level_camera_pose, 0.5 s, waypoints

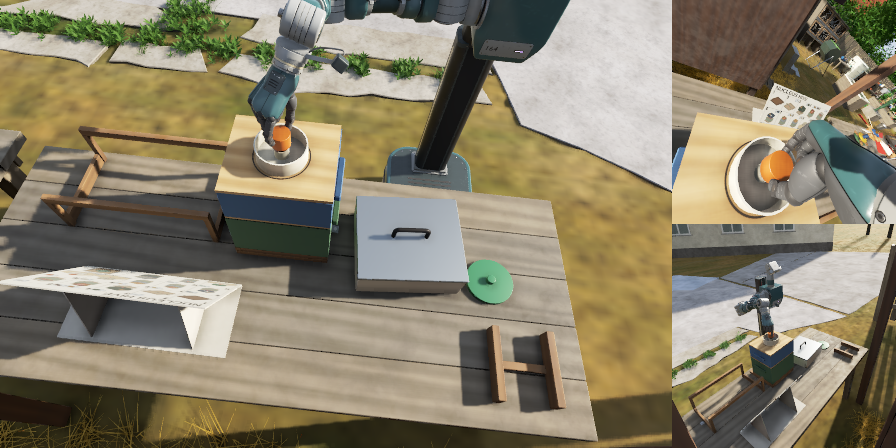R -86 663 595, 0 100 0, -58 0 -81, 25, tips 15 18 124, 15 72 126, 7 45 62, -10 42 56, -22 42 51. Base. Camera 1052, 4 87 49, 100 -5 0
R478666399500600500442500419025t500500500i500500500m500500500r500500500l500500500 B500500500

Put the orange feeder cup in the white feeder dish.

R478674399500600500442500419010t501513498i502488498r499499501
